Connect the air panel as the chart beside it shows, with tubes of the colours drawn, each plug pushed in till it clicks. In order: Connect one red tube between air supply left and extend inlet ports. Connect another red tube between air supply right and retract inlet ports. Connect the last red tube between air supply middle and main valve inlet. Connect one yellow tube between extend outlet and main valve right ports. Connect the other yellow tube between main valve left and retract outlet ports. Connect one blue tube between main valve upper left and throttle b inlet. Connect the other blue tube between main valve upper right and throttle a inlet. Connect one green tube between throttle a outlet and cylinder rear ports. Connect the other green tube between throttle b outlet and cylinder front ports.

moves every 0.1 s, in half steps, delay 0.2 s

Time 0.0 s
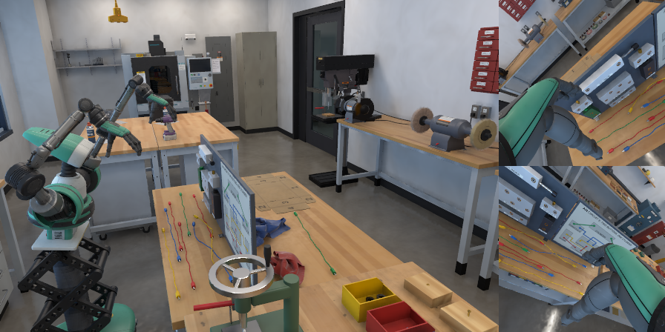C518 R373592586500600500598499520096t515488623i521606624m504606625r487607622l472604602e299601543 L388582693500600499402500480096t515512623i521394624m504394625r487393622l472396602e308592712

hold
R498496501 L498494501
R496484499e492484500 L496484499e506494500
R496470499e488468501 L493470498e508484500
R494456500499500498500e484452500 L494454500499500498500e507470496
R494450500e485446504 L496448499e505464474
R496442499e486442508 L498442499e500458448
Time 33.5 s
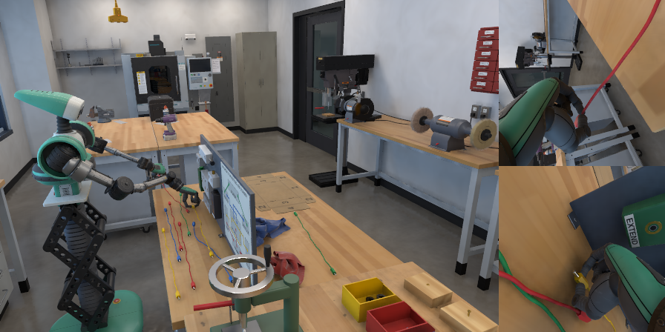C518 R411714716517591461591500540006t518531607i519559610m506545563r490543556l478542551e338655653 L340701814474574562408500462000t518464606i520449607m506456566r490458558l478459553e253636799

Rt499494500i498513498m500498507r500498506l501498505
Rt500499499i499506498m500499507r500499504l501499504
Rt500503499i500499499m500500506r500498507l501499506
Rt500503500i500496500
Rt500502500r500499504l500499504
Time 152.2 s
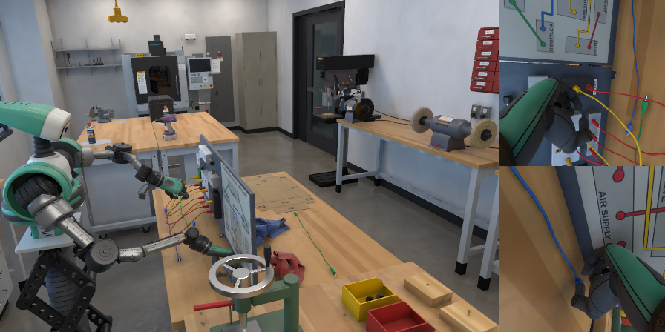C518 R472712548530580449589496545004t517533606i518561608m506543574r490540566l479540559e371659510 L412665634517579559404500528007t518469606i518437608m507456574r490460566l479461559e333619683

Ri500495500
R499504498i500495500
Rt500502500i500495500 L500500500
R499504498500500500500t500502500i500495500
Rt500503500
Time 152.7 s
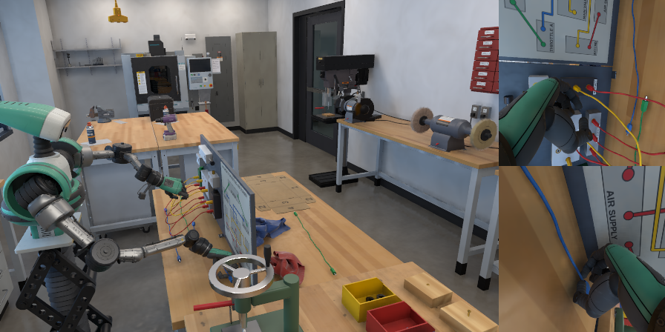C518 R473714548531580449589495546000t517537606i519555608m506543574r490540566l479540559e371659510 L412665634517579559404500528007t518469606i518437608m507456574r490460566l479461559e333619683

Rt500504500i501495499
Rt500505500i501495499
hold
R499504496t500502498i500497498
R497496497t501506496i501494496m500500498r500501498l500500499
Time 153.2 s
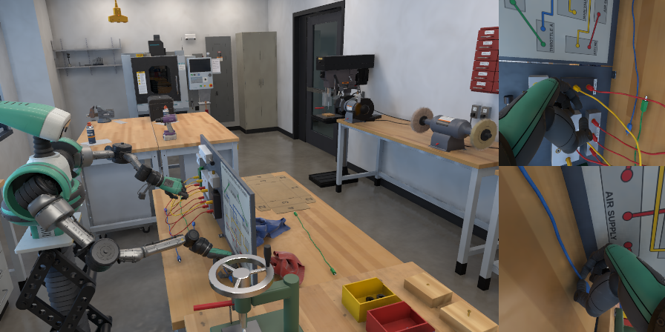C518 R473714549531580449589494546000t517539608i519553609m506543574r490540566l479540559e371659510 L412665634517579559404500528007t518469606i518437608m507456574r490460566l479461559e333619683

R496486495t501509494i502491494m500500497r500500497l500500497
R495472497t501508495i502492495m500500497e503492482
R492466500t501505497i501494497m500500497r500500497
R487456504t500504498i499495498m500500497r500500497l501501498
R485454504m500500497l501501498
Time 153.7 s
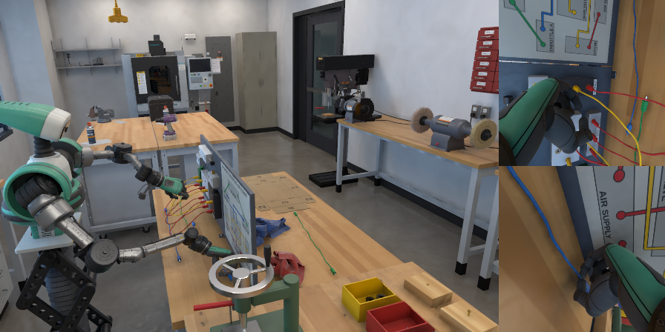C518 R472709548531580449589495546000t518539607i521552608m506543571r490540563l479540556e371658507 L412665634517579559404500528007t518469606i518437608m507456574r490460566l479461559e333619683

R488468503m500500497r500500497l500501498
Rm500500497r500501498l500500498
R500498500m500501498l500500498
Rm500501498r500501499
Rm500501499r499501499
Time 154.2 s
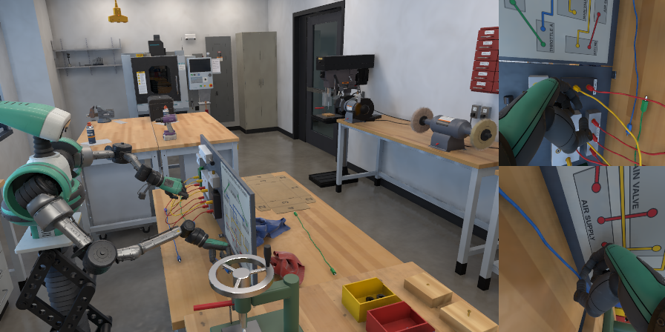C518 R469703549531580449589495546000t518538607i519552608m506543566r490541559l479540553e371658505 L412665634517579559404500528007t518469606i518437608m507456574r490460566l479461559e333619683

R498500501
R497500497 L502502499
R496498476500502500500 L509518495500496500500
R492498450498506501500 L520538490498488499500
R488498427499510502500 L533560483497480497500
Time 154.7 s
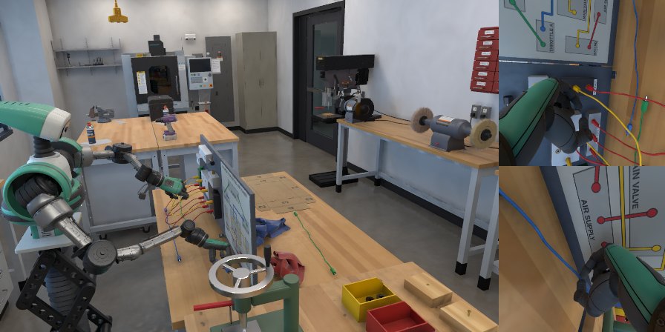C518 R469703547531580449589495545000t518538607i519552608m506544565r490542558l478541553e371658504 L413666634517579559404500527007t518469606i518437608m507456574r490460566l479461559e334619683

R485496415499510502500 L542574478497476497500e544534448
R486496411499512502500 L544584478497476497500
R484496411499512502500 L546584477497474497500
R484496411499512502500 L544586479497474497500
R484496411499512502500 L542584480496474495500
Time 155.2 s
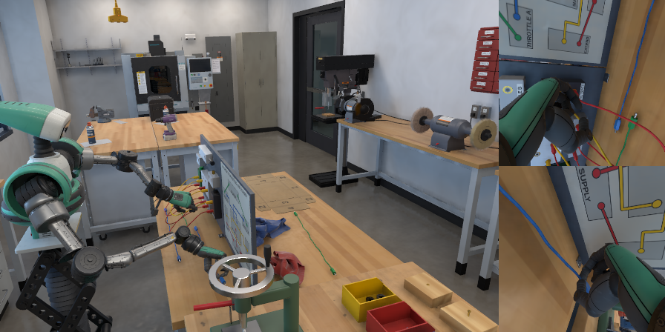C518 R465702527524580446593497537000t518538607i519552608m506544565r490542558l478541553e365657491 L422684629506580559400502508007t518469606i518437608m507456574r490460566l479461559e344629669

R484496411499512502500 L537580485496478495500
R485496415499510502500 L532574489497482497500e520530436
R487496429497508503500 L526560495499488496500
R490498449499508502500e492480471 L518544497499492498500
R494498472 L508524500499496498500
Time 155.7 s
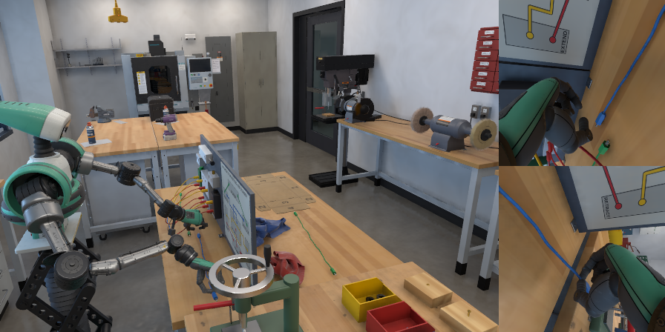C518 R461701506518580443596499529000t518538607i519552608m506544565r490542558l478541553e359652478 L431703625497581558401504489007t518469606i518437608m507456574r490460566l479461559e349638652

hold
L501500502
R498500501
hold
hold
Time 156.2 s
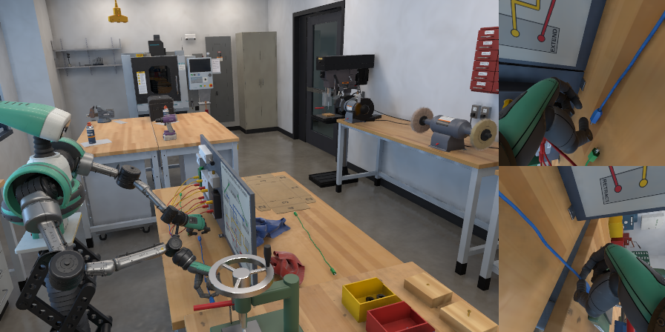C518 R460701502516580442596500527000t518538607i519552608m506544565r490542558l478541553e359650476 L432706625497581558401505488007t518469606i518437608m507456574r490460566l479461559e350639650

hold
L501514489498504501500
R500498500 L501528481498508501500
L502536483
L502532491t500497500i501503500
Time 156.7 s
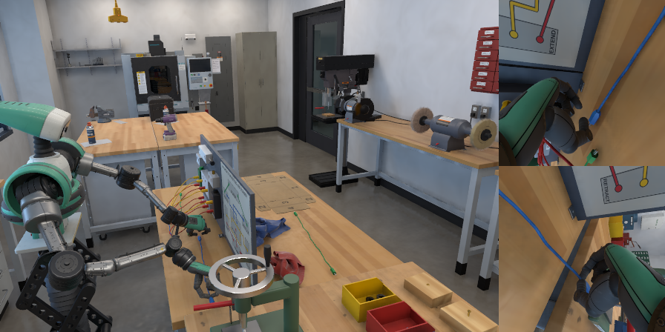C518 R460701502516580442596500527000t518538607i519552608m506544565r490542558l478541553e359650476 L432709623498582558401505490007t518469606i518437608m507456574r490460566l479461559e350640649

L499528498t500495500i501505500
L498524501
Li500505500
Li500505500
Lt500499500
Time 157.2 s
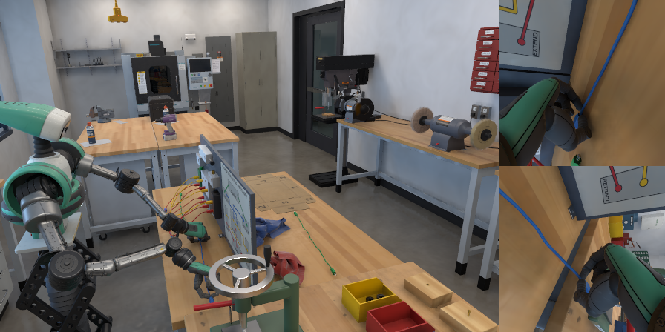C518 R460701502516580442596500527000t518538607i519552608m506544565r490542558l478541553e359650476 L432715623499582558401505491000t517464606i518443608m507456574r490460566l479461559e349643645

L500504500t500498500i500505500
Lt500497500i500505500
Lt500502500
Li501505499
Li501505499
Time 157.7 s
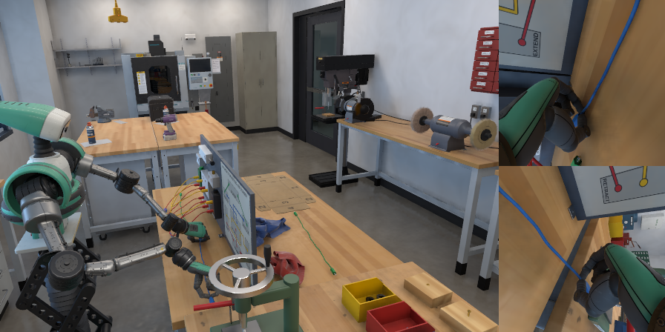C518 R460701502516580442596500527000t518538607i519552608m506544565r490542558l478541553e359650476 L433715622499582558401505491000t517463607i519446608m507456574r490460566l479461559e349643645

Li501505499
L496504499
L496496499t500496499i500502499
L496486499t501493497i501505497m500500497r500500497l500500498
L500474500t501490496i501507495
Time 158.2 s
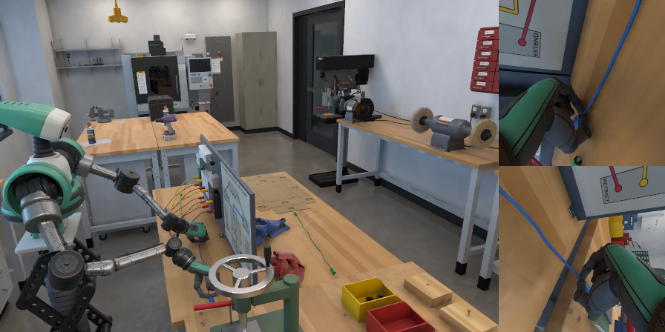C518 R460701502516580442596500527000t518538607i519552608m506544565r490542558l478541553e359650476 L432715622499582557401505491000t517466606i519449608m507456574r490460566l479461559e349643646

L501466498t500494497i501505497m500500497r500500497l501500497
L502456493t500496499i500503498m500500497r500500497e507478510
L500452494i498503498m500500497r500500497l500500498
L500466494m500500497r500500497l500500498
L499488498m500500497l500500498
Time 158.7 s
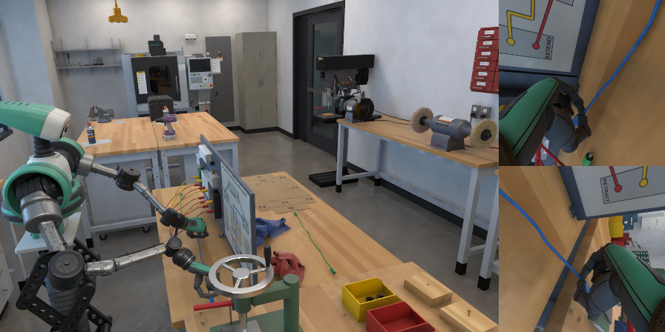C518 R460701502516580442596500527000t518538607i519552608m506544565r490542558l478541553e359650476 L433706621499582558401505491000t518464606i520449608m507456569r490460561l479461556e350639648

Lm500500497r500499498l500499498
hold
Ll500499499
L500498500r499499499
hold
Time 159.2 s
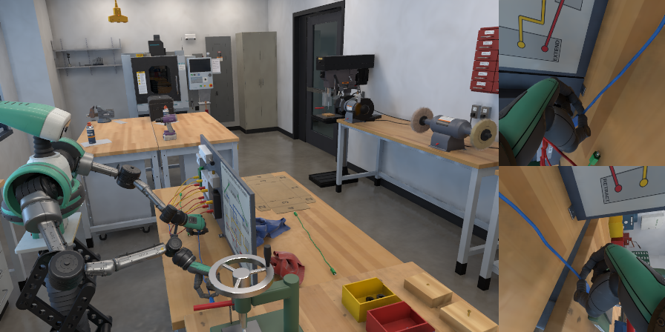C518 R460701502516580442596500527000t518538607i519552608m506544565r490542558l478541553e359650476 L433705621499582558401505491000t518464606i519449608m507456565r490459559l479460553e350639649

L499498498
L499498498
Lr500499500
hold
hold
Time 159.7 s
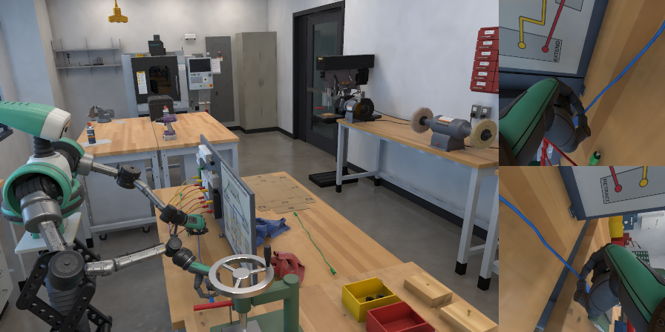C518 R460701502516580442596500527000t518538607i519552608m506544565r490542558l478541553e359650476 L433704621499582558401505491000t518464606i519449608m507456565r490458558l478459553e351639649

hold
hold
hold
hold
R498478507500494500500 L496474493498510501500
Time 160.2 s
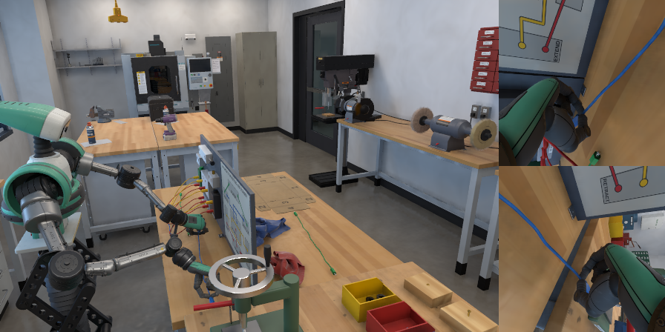C518 R460701502516580442596500527000t518538607i519552608m506544565r490542558l478541553e359650476 L433704621499582558401505491000t518464606i519449608m507456565r490458558l478459553e351639649

R493452512500486500500 L489446484498520499500
R489426522500478500500 L486416479496528499500t500496498i501504498m500499500
R486416531500474500500 L481406483494534500500t500495498i501505497m500499499r500500499l500499499e488456563
R484414546500470500500 L481406497494536500500t500494497i501506496m500499498r500499498l500499498e479452574
R478422564501468502500t500506497i501495497 L480420516496534499500t500493497e469456575
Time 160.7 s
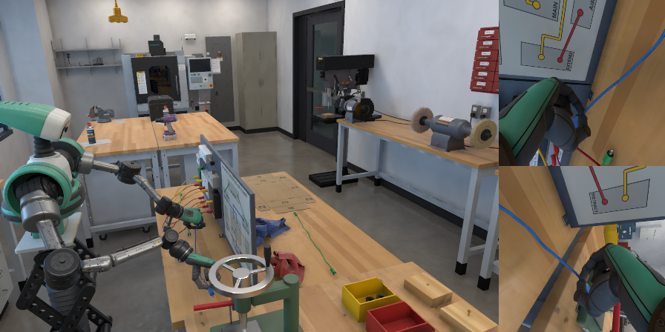C518 R458689506524580445592500539000t518538607i519552608m506544565r490542558l478541553e358645471 L431690617509583554401505509000t518464606i519449608m507455565r490458558l478459553e349633659

R475434582501466502500t500505497i501496497m500500499r500501499l500501499 L480438533496530501500t501492496i502507495e461466571
R472444593500466500500 L483448544496526501500i502508495e457468568
R471454597500468500500 L483460550496524501500r500500499e450472566
R471456599501468502500m500500501l501500501 L484460554496522499500t500493497i501507496m500500499
R471454599501468502500 L482460557496522501500t500496498i501505498
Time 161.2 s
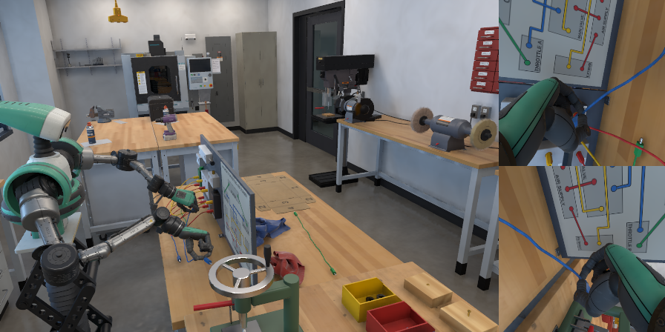C518 R453673527538580454577500564000t518539607i519552608m506544564r490542557l478542552e361642471 L427675625523585547406507534000t518463606i519449608m507455563r490457556l478458551e339624676

R469456600500468500500 L483462559496524501500i500504498m499500500r500500501
R471456599500468500500 L483462559496524501500m500500502l501500501
R471454599502468499500 L483462559496524499500t500496498
R471454599502468501500 L483462559496522499500r500500501
R471456599500466500500 L483462559496522501500l500501501
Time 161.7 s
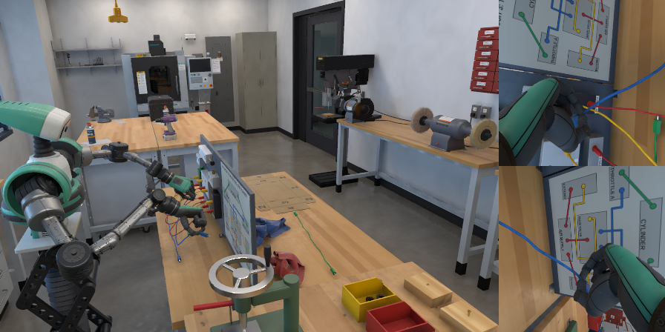C518 R447662553549580466556500583000t518539607i519552608m506544565r490542558l479541553e368644480 L423665639532587538415508552000t518464606i519449608m507455564r490457557l479458552e324617690

R473456597500466500500 L482462557496524501500
R473456597500468500500 L482462557496524501500
R473454597502468501500 L483464559496524501500
R471454599500468500500 L483462559496524501500
R471454599500468500500 L483462559496524501500
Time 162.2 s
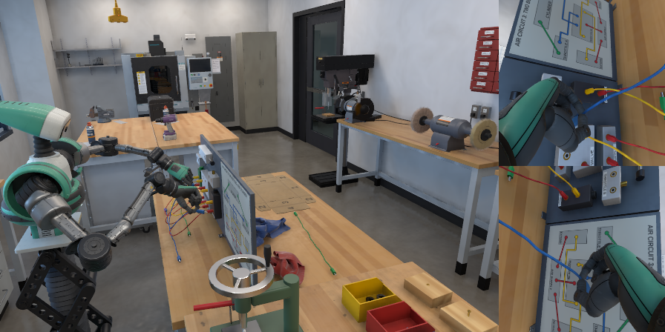C518 R440651578557580481531500595000t518539607i519552608m506544565r490542558l479541553e378644494 L419656653539588528427511567000t518464606i519449608m507455564r490457558l478459553e310612697

R473456599500468500500 L482462557496524501500
R473456597502468499500 L482464557496524501500
R473456597502466499500t500506497i501494497m500500499l500500499 L484466556496524501500
R475458598501466502500m500500498r500500499 L488468555496524501500
R479462597501468502500t501507496i502493496 L492470554496524501500
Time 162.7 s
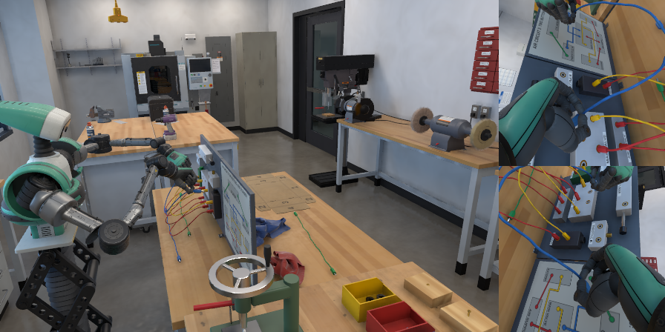C518 R434640604560580498503500600000t518539607i519552608m506544565r490542557l478541552e386640511 L416646667543588517442513580000t518464606i519449608m507455564r490457558l478459553e301609699

R486472591502474499500t501508496i502492496m500501499r500501499l500500499 L496474553496520499500e506494500
R492480585502480499500t501509495i501492495r500501499 L500480552496516501500
R496486582502484499500 L504484553498514501500
R500484581502484499500i496494496 L508486550498512501500
R502492581500484500500i496495497m500500499 L510490551498512501500
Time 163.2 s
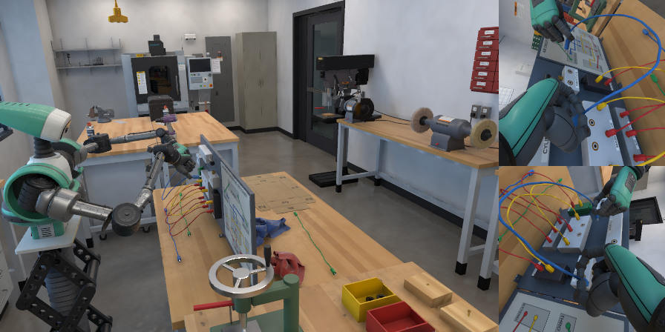C518 R431633627558581511482500598000t519539606i524550607m506545563r490543556l478541551e389634530 L415640681545589507455516588000t518464606i519449608m507455564r490457558l478459553e303609699

R502492581500484500500i497494496 L510492551498510501500
R501494570501486498500 L510494543500508500500
R500494554501490498500i501492495 L507496533500506500500
R501496527 L505496517
R500496508t501506497i500494497 L501496504500502500500
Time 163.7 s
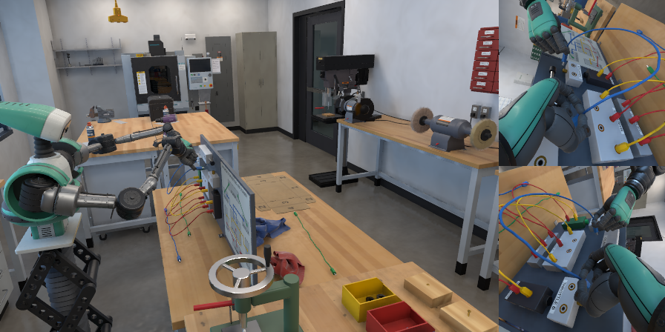C518 R432631647556581518469500595000t517539606i521551608m506545562r490543556l478541551e388627545 L418639693546589502463517591000t518464606i519449608m507455564r490457558l478459553e310609697

Rt501504498i499496498m500500501 L499498498
Rr500500501l501500501
Rm500499502r500499501
hold
hold
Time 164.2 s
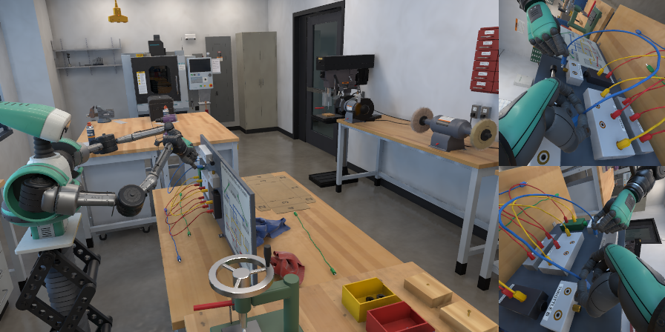C518 R432631647557580518469500595000t517539607i519552608m506545564r490543557l478541552e387626546 L418638693546589502464517592000t518464606i519449608m507455564r490457558l478459553e311609697

Rm500500501r500500501l500500501 L498500501
hold
hold
L500500500
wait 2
R500514500501506498500 L501522496
R500528500501512496500 L502546491500498500500
R500538500502518493500 L503564489500496500500
R499536502502520491500 L505564488e492514500
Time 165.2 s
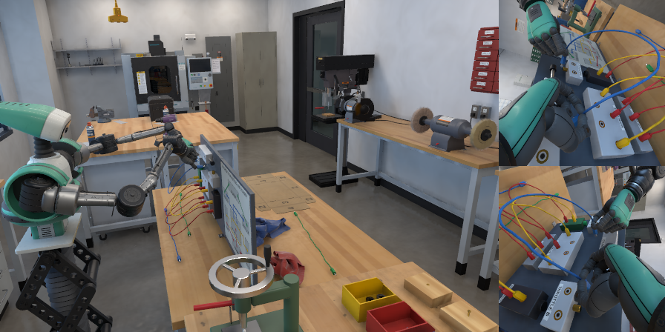C518 R432633647558580517472500596000t517539607i519552608m506544565r490542558l478541553e387628546 L418641692546589502463517591000t518464606i519449608m507455564r490457558l478459553e310611697

R499540502502520491500 L505564488499496498500
R501538502502518491500 L505562488
R502534499500516494500 L504554491500496500500
R502524501500514494500 L504540493
R505514503 L505522496
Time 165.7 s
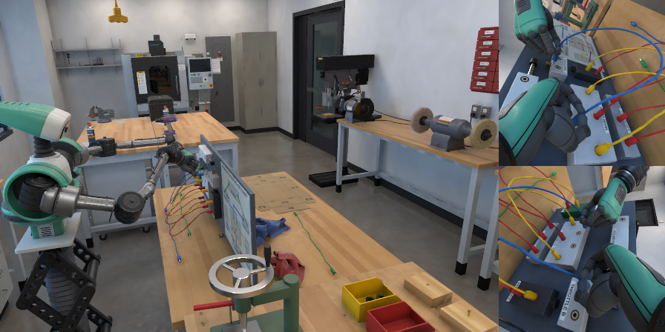C518 R433642647565575508488500599000t517539607i519552608m506544565r490542558l478541553e385634545 L419658690546589503461518590000t518464606i519449608m507455564r490457558l478459553e309616697

R507506502 L509510502
R513500503 L513500503
R516500504 L516498504
R516500506 L516498504
R514498505 L514500506
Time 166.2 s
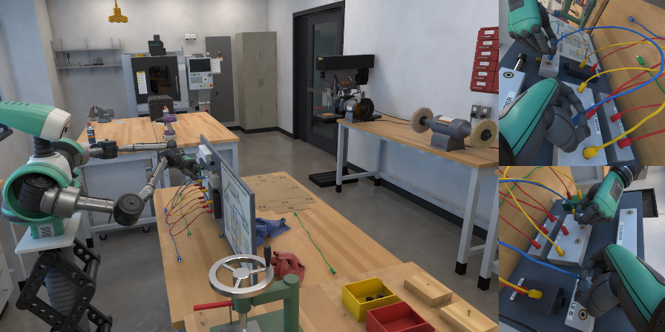C518 R435645648567574504492501600000t517539607i519552608m506544565r490542558l478541553e385634546 L422662690546589503460517590000t518464606i519449608m507455564r490457558l478459553e312617696

R511498503 Lt500495498
Rt501506497i501495497r500500499l501500499 L509500504i501505497l500499499
Rt501507497m500500499r500500498 Lt500494498i501506497m500500499r500500499
Ri501494496l500500499 Lt500493497i501506496
Rt501508496i501493496m500501498r500501499 Lt500492497i501507496
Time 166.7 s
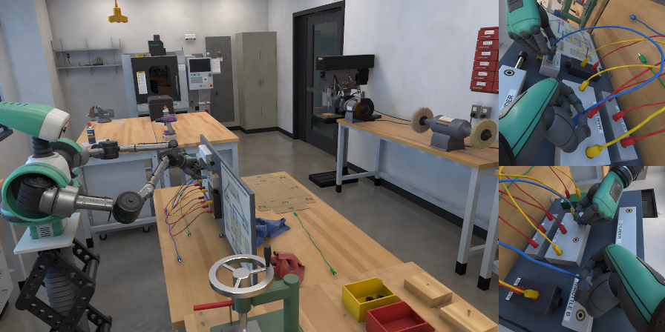C518 R436645648567574505492500600000t517539606i519551608m506544565r490542558l478541552e385633547 L423662690546589503460517590000t518464606i519450608m507455564r490457558l478459552e313617695

Rt502510495i502492495 L509500504t501490496i502508495
R513504501t503514492i503488492 L512502505t501486493i502512492
R516506500t503515491i503487491 L514502505t501486492i501512491r499499499
R521508502 L519504507t501486492m500500499l500500499
R528508503t502515492r500500499l500501499 L521506509i503513491
